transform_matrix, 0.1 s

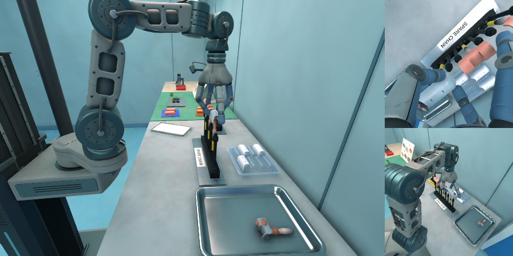R 531 6 236, 0 0 -100, 100 -1 0, 24, tips 0 -21 158, 107 0 151, 0 22 158, -108 0 150. Base. Camera 381 -592 435, 11 91 -40, 99 -12 0
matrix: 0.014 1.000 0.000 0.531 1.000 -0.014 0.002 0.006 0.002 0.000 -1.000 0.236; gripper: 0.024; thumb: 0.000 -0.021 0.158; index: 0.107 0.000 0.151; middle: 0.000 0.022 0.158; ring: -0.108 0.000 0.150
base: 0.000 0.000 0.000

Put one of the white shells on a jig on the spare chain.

matrix: 0.014 1.000 0.001 0.531 1.000 -0.014 0.002 0.006 0.002 0.000 -1.000 0.232; gripper: 0.009; thumb: 0.000 -0.016 0.156; middle: 0.000 0.014 0.154; ring: -0.107 0.000 0.151
